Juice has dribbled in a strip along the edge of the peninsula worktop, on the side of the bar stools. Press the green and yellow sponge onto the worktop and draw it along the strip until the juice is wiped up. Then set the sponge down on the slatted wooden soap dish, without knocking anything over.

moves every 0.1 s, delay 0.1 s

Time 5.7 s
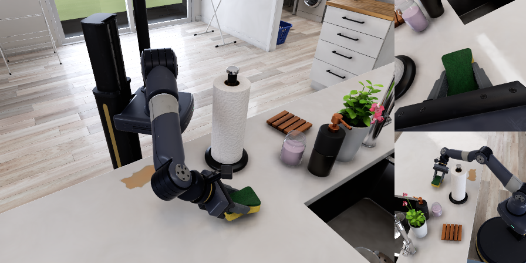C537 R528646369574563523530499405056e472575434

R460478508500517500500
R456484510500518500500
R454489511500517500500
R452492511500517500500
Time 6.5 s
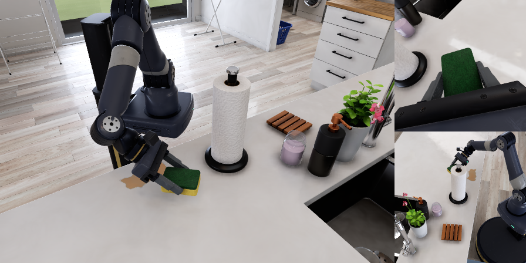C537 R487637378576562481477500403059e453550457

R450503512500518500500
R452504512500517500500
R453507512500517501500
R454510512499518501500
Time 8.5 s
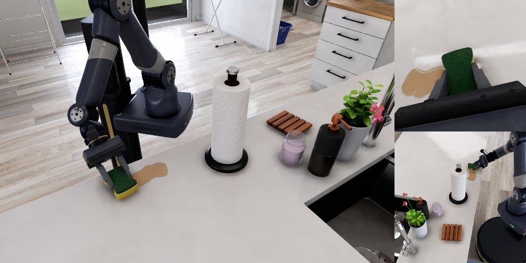C537 R448653390552563442425500434046e439546467

R520501512
R521501512
R521501513
R521501513
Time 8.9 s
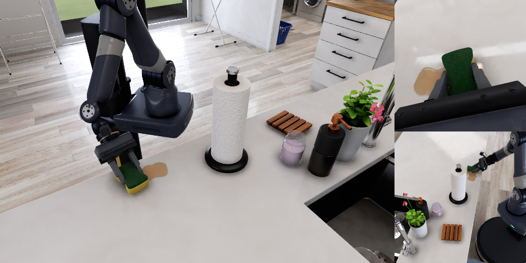C537 R456653395551563442425499434046e443543470

R521501513
R521501513
R521501512
R521501512
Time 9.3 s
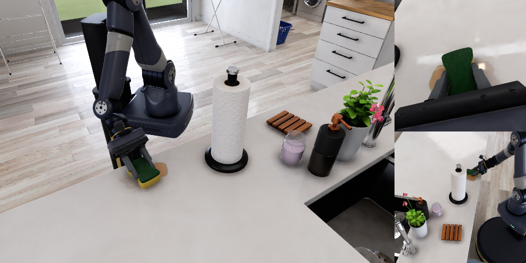C537 R464653400551563442425499434046e447541473

R521501512
R521501513
R521501513
R521501512
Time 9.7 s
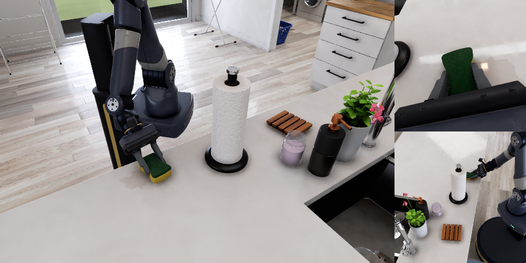C537 R472653406551563442425499433046e451539475

R520501512
R518501511
R517501510500500499500
R515501509
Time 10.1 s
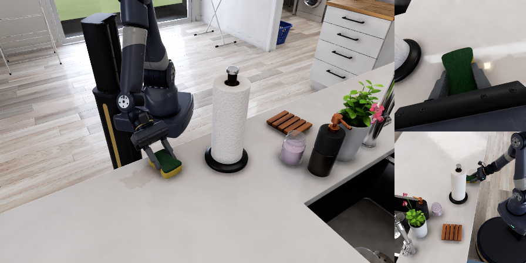C537 R479653410551563442425499434046e455538477

R512501507
R508501504
R504501502
hold
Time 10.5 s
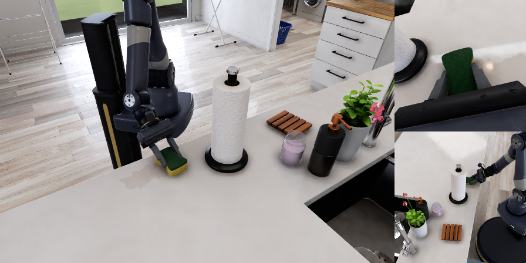C537 R482653412551563442425500434046e456538478

hold
R504491507501499500500
R507480514
R511472524501498500500
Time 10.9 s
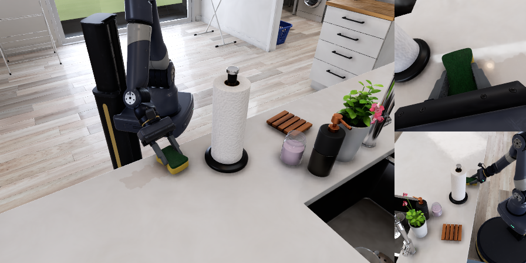C537 R483649415552563442425500433046e458535485

R515472533501497501500
R520476540502496501500
R525480543503496501500
R529485542504496501500
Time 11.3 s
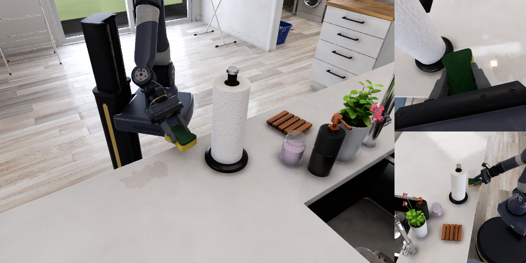C537 R491639431553566447429501430046e462531513

R533489541503496500500
R537492538503496499500
R540493535503496499500
R541494529502496499500
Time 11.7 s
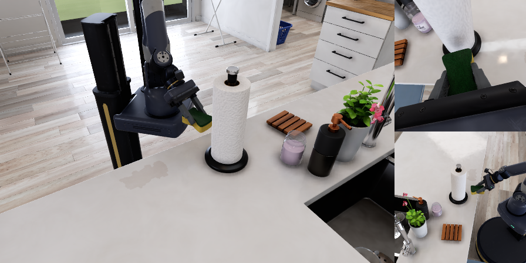C537 R506635448555568452432503426046e455534532

R542495523501497498500
R547496518501498497500
R548497514
R548497511500499498500
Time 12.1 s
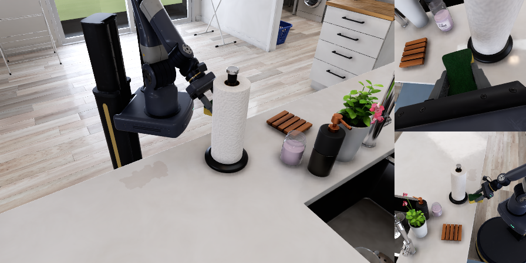C537 R525633456558567454434505425046e448533524

R547497509499500499500
R549498507499501499500
R551500507500502499500
R552501506499503499500
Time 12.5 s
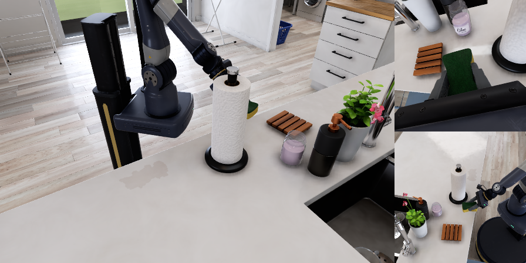C537 R544633459558566452434504425046e456532514

R552503505499503499500
R552505504499504499500
R550507503498504499500
R547511502498504499500
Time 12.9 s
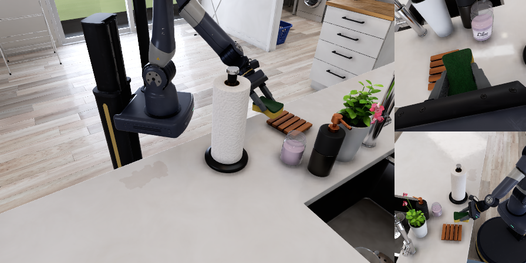C537 R567635461556564447429503429046e477533507

R543514501499504500500
R534517501499504500500
R525519500499504500500
R518519500499503501500
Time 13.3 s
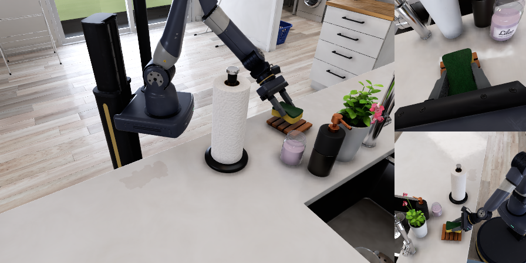C537 R585643462551563442424501435046e501540505

R511516500500502501500
R505511500
R501504500500501500500
hold
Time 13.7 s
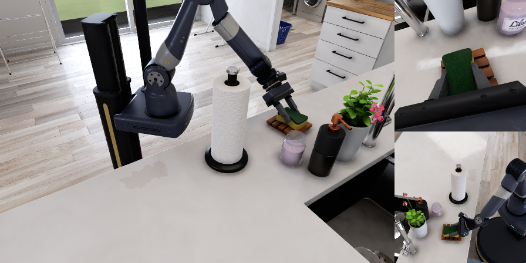C537 R588648462549563440423500436046e507543504

hold
R499500499500500500532
hold
hold
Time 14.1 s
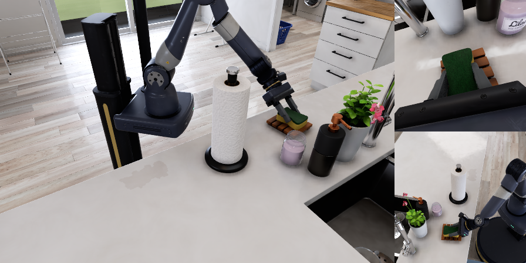C537 R588648462549563440422500437059e507544504

hold
hold
hold
R499499500500499500519
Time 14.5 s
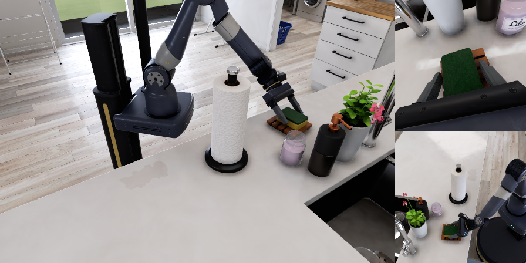C537 R588648462549563440422500437078e507544504

R497489503
R493475508500500500532
R488464514
R484458518
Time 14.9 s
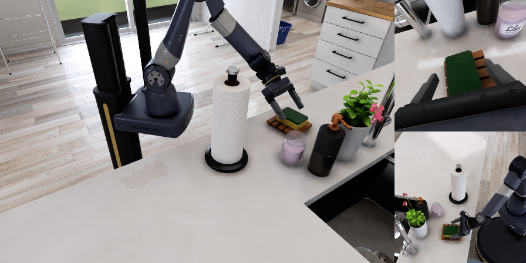C537 R586639465549563440423500436105e499539507

R482460519
R483466518
R486473516
R488479513
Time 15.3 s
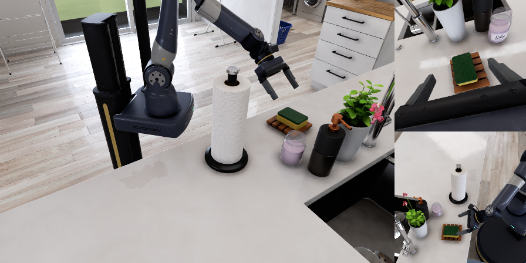C537 R579624474549563440423500436110e483534510

R492488507
R497496503
hold
R500500499
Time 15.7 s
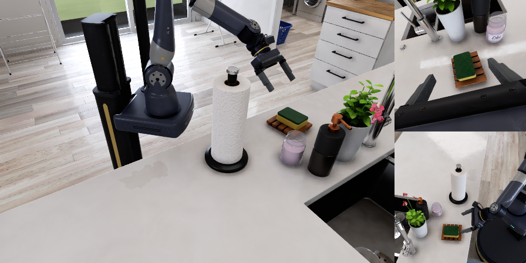C537 R577621476549563440423499436110e479533511

hold
hold
hold
R500500498
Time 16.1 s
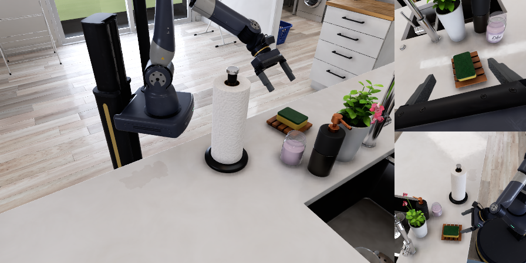C537 R577621476549563440423499436110e479533511

hold
hold
R499499500500500499500
hold
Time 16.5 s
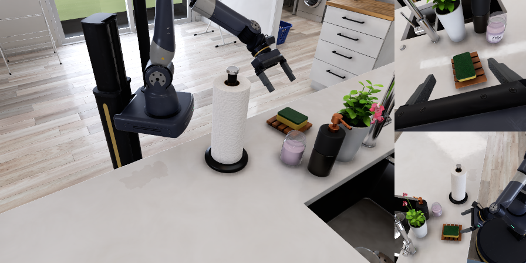C537 R577621475549563440423500436110e479533511

hold
R500500499
hold
hold
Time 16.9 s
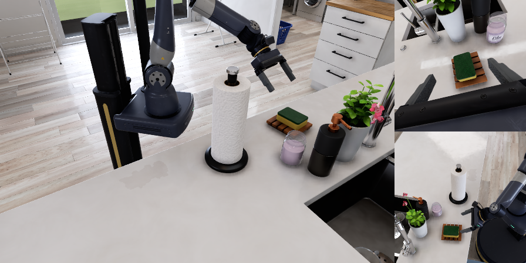C537 R577621475549563440423500436110e479533511

hold
hold
hold
hold
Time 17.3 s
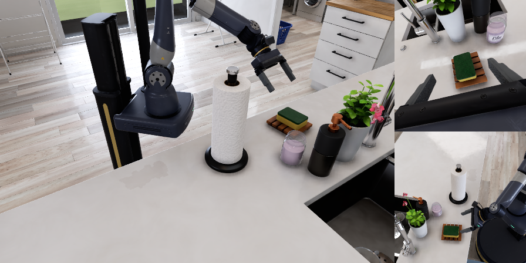C537 R577621475549563440423500436110e479533511

hold
hold
hold
hold
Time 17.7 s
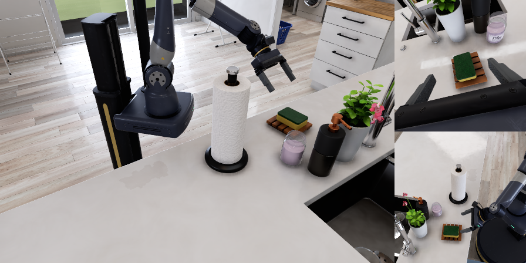C537 R577621475549563440423500436110e479533511

done
